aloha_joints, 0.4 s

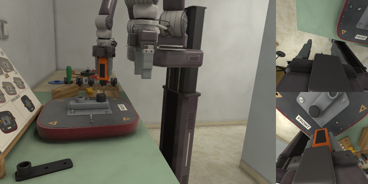R joints -40 20 30 106 -1 25 -11, 317 26 1015, -1 -2 -100, 79 -62 1, 46. L joints 43 10 28 111 0 31 -51, 297 408 1069, 0 -1 -100, -14 -99 1, 68. Torso joints 822. Base. Camera 566 974 1156, -40 -89 -23, -91 40 4
[0.746, 0.175, 0.481, 1.939, 0.005, 0.550, -0.893, 0.72, -0.701, 0.342, 0.523, 1.855, -0.022, 0.443, -0.185, 0.49, 0.822, 0.000, 0.000, 0.000]

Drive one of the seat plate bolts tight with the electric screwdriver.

[0.745, 0.176, 0.480, 1.938, 0.005, 0.552, -0.891, 0.72, -0.703, 0.351, 0.531, 1.853, -0.032, 0.424, -0.173, 0.39, 0.821, 0.000, 0.000, 0.000]
